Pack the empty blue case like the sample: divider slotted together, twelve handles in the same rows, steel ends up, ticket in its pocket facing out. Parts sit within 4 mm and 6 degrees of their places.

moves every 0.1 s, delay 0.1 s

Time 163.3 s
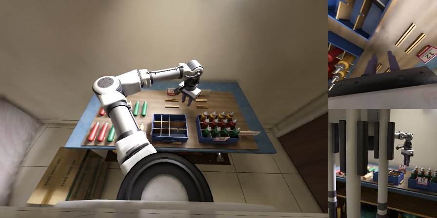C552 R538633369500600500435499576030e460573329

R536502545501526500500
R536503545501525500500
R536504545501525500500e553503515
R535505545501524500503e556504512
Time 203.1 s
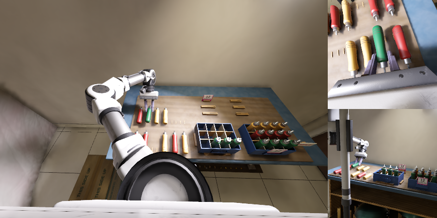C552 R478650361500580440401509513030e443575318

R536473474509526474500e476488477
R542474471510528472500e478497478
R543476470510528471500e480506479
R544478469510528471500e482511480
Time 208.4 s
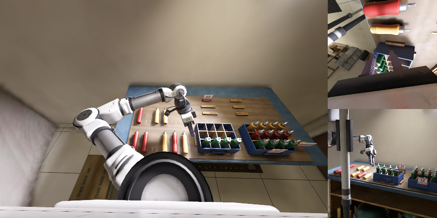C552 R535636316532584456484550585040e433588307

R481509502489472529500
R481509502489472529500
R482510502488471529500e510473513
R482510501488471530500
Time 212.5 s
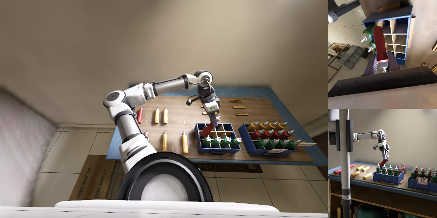C552 R568622322542579455520540589029e459594327

R548494489511529471500e535533508
R545499487511527472500e536532505
R536504489509521478500e529526502
R524505492506514485500e520518500
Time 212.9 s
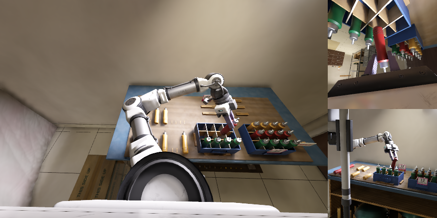C552 R587620317552568448565509576029e473607329

R512504495503507492500e510509500
Re503504499
hold
hold
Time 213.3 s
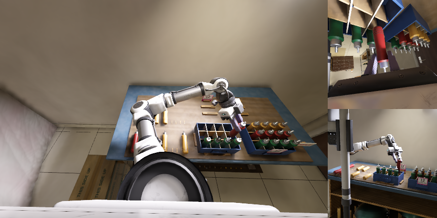C552 R592622316553565445572500570029e476610329

hold
hold
R499508501
R499516502500500501500
R500524502
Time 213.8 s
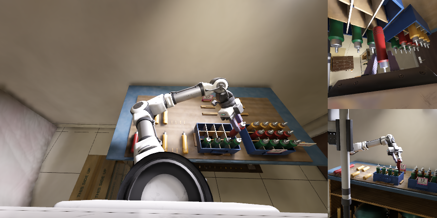C552 R591624316553565445572500570029e476611328

R500528501e498512494
R500529500e498512494
R500525500e498511494
R500519500e499509495
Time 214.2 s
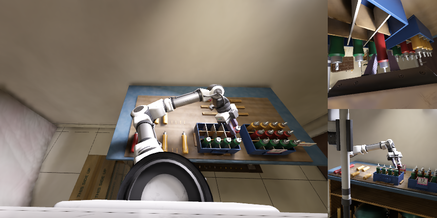C552 R591635316553565445572500570029e475616326

R500513500500500500510e499506497
hold
R500502500
hold
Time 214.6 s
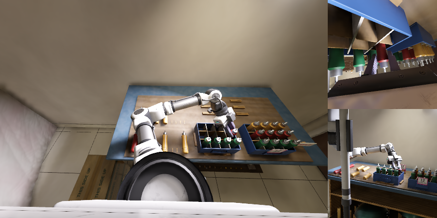C552 R591639316553565445572500570039e475617325

hold
hold
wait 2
R495494505
R490488510
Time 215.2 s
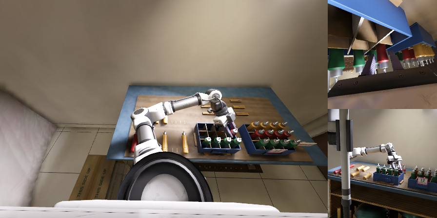C552 R591639316553565445572500570039e475617325

R483485514499497503500
R476485514497493506500
R465490512494486515500e471480497
R454495509491478522500e462473494
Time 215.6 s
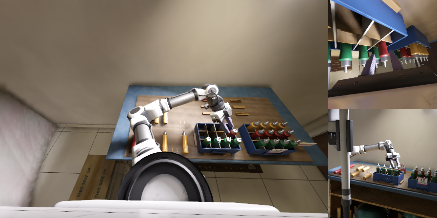C552 R583633322552567447567506574039e467612324

R447501506489474527500e458471490
R443504503489472528500e458471486
R442506501489472529500e462470485
R441507500489473529500e463470483
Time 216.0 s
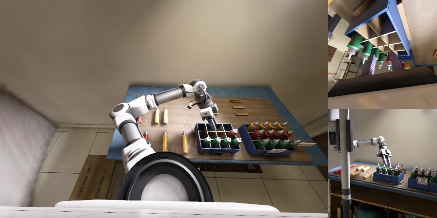C552 R561634324544578455526537589039e450600319

R441507500489473528500e468471482
R442508499489473528503e470469481
R442508498489474527500e473470480
R441508497489474527500e475470479
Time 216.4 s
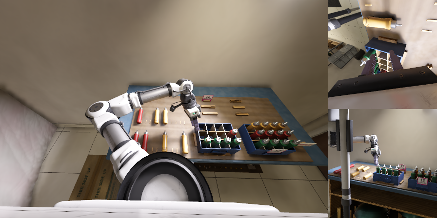C552 R537637323529585456474551582039e437588311

R442508497490474527500e479471480
R442509497490475527500e482472481
R443509496490475526500e484475481
R443509496490475525500e486476480
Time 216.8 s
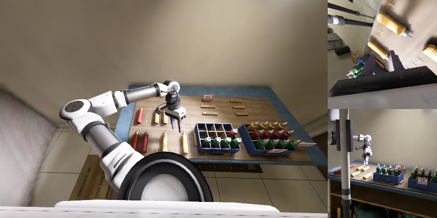C552 R513640322514586451429543556042e428577302

R443509496490476525500e489477483
R443509496490477524500e491479484
R445509496491478523500
R449512496492480521500
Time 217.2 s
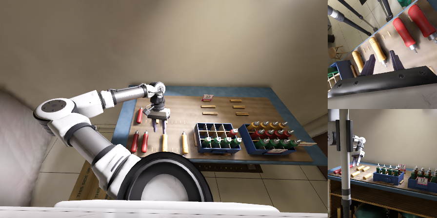C552 R489644319503581442404519522042e424569294

R460509498495486516500
R473506498497491510500
R487503499
R496501500499499501500
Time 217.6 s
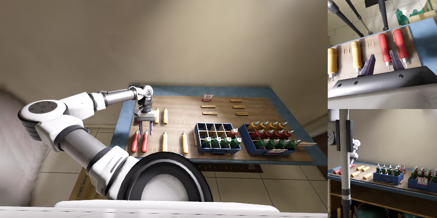C552 R474647318499577436400500502042e422567291

hold
hold
R500506500
R500512499500501501500e502505505
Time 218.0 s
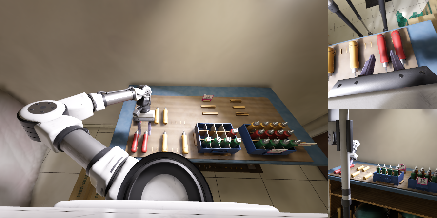C552 R474647318499577436400500502042e422567292

R500519499e503507507
R501521500
R501521500
R500516500501500500475
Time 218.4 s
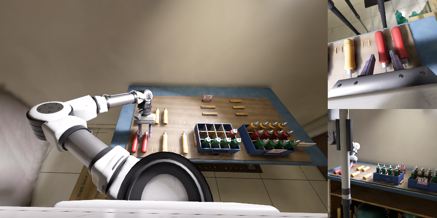C552 R474656318498577436400499502042e423572294

R500509500
hold
hold
R500500500
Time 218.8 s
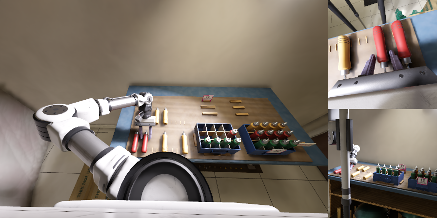C552 R474659318498577436400499502030e423573294

hold
R500499500
R500491500
R503482500500501499500
R513475500502507493500
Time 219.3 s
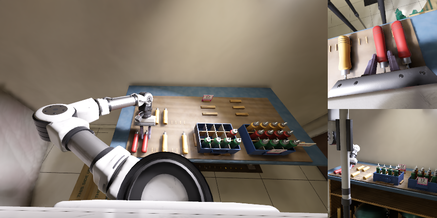C552 R474657318498577436400499503030e423572293

R525471501505514486500
R538470501508521479500e501496500
R548472501509525474500e500503501
R553474501510527472500e503511506
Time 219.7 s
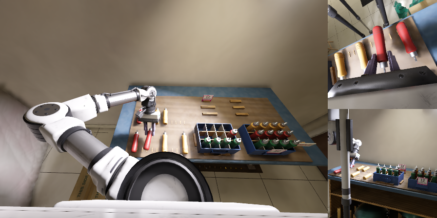C552 R486645319502582443405520526030e423570293

R555476501510527472500e505516510
R556477500510527472500
R557479500510527472500
R558480500510528472500e513526520
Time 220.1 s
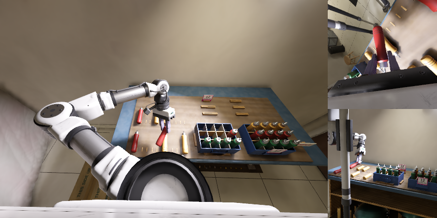C552 R509635319515587453437545563030e426578298

R558481499510528472500e518527523
R558482498510528471500e521530523
R558482498511528471500e525532524
R559483498511528470500e530532525
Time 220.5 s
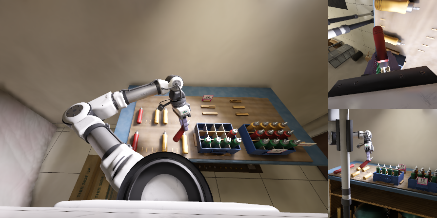C552 R533627319532584456488550586030e435590308

R560485497511528470500e534532525
R559487496510528470500e539532524
R559490495511528471500e543532523
R558494495511527472500e546531521
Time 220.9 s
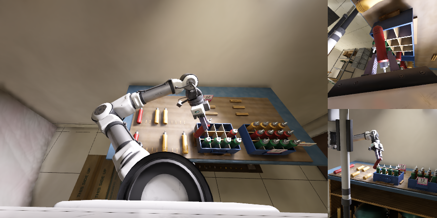C552 R557621318546575452542529586030e450603319

R555499495510525474500e546529517
R542503495506517482500e536519512
R528506496503509490500
R513505499
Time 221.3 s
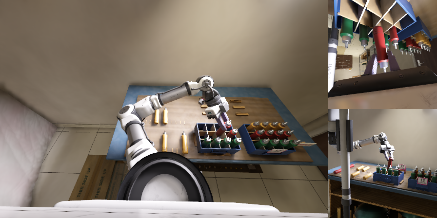C552 R577621315552565445571502570030e465611324

R505502500
hold
hold
hold
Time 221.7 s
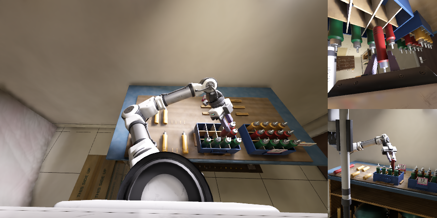C552 R580622315553565445572500569030e466611324

hold
R499508501
R499516503
R499524502
R499527501
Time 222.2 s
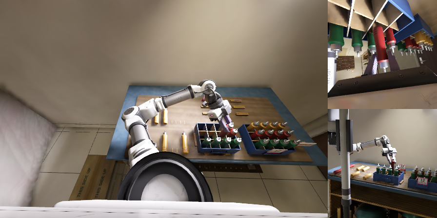C552 R579627316553565445572501569030e466615323

R500528500e497512492
R500525500e498509494
R500519500e498507495
R500513500500500500510e499505496
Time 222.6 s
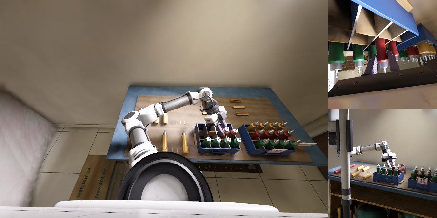C552 R579638316553565445572501569030e465619320

R500506500
hold
hold
hold
hold
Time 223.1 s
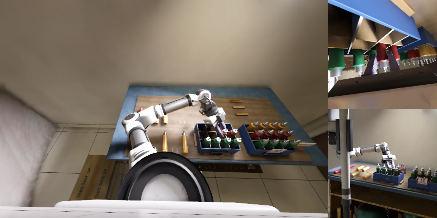C552 R579640316553564445572500569030e465620319

hold
R500500500
hold
hold
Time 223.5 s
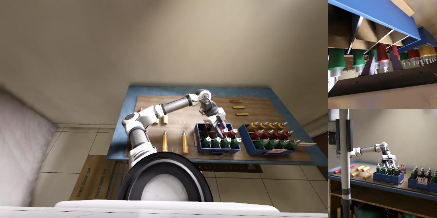C552 R579640316553565445572501569040e465620319

hold
R495494505
R490489510500499500500
R482485514499497503500
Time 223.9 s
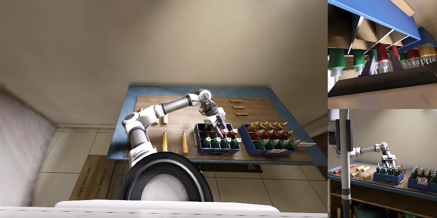C552 R578638317553565445572501570040e464619319

R475485514497493507500
R463490513494485515500e471479495
R453496509491477523500e462473490
R445501506490473528500e458469485
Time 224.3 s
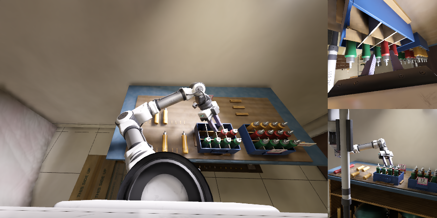C552 R566633323551569449559515579040e453611317

R442503503489473529500e460469482
R441506501489473528500e462469479
R441507500489473528500e465468478
R441507500489473528500e469467478
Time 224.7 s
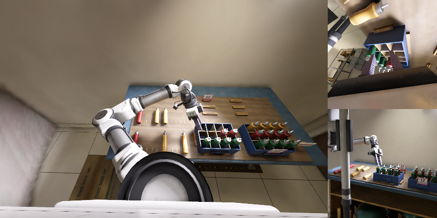C552 R542635323540580456513543589040e437598308

R441508499489473528503e472469477
R441508498489474527500e476470477
R441508497490474527500e478467477
R441508497490474527500e482469478
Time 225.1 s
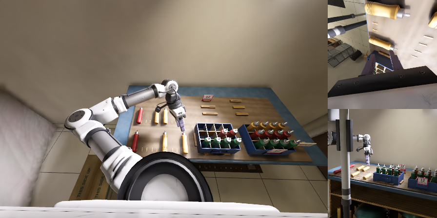C552 R517638323525586455461551576040e426585298

R441509497490475526500e485472479
R441509497490475525500e488474480
R442510496490475525500e491477483
R442508496490476525500e493477485
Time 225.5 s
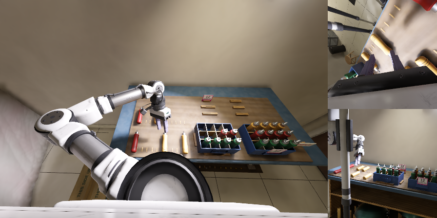C552 R493641321511586450420538547043e421574290

R443509495490477524500e496480489
R444510496491478523500e496483489
R448510496492481521500e496488490
R459509497494486515500e498493494
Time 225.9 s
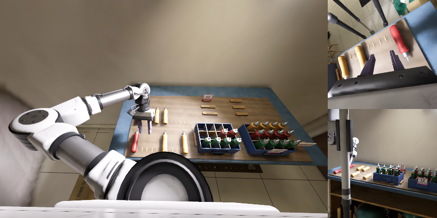C552 R469645319502580440402512513043e419568285

R473506498497491510500
R487504499499496505500
hold
R500500500
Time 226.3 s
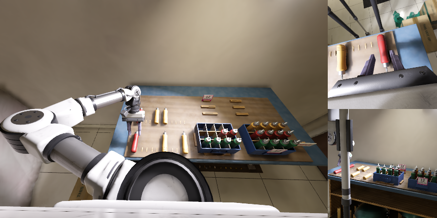C552 R459647318499577436400500501043e419567284

hold
R500501500
R500506500
R500512501
R500518501499500500500
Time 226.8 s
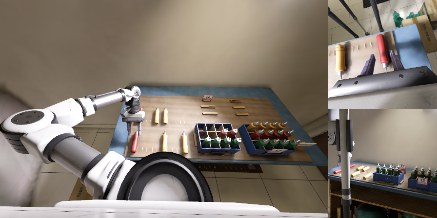C552 R459649318499577436400500502043e419568284

R500521501
R501520500
R501516500500501501475
R500509500
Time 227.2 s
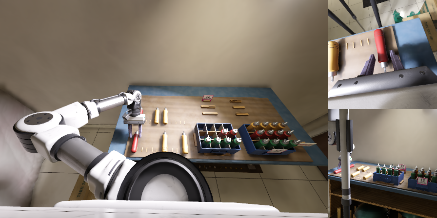C552 R460657318499577436400500502043e419574286

R500503500501500500500
hold
R500500500
hold
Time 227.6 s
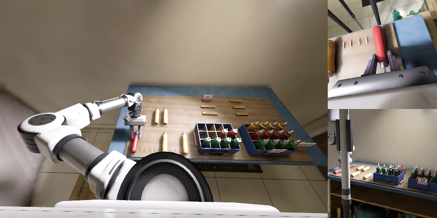C552 R459658318498577436400500502030e419574286

R500499500
R500492500
R503483500500501499500e499487497
R514475500503508492500e499486496
R527471500506516484500e497490492
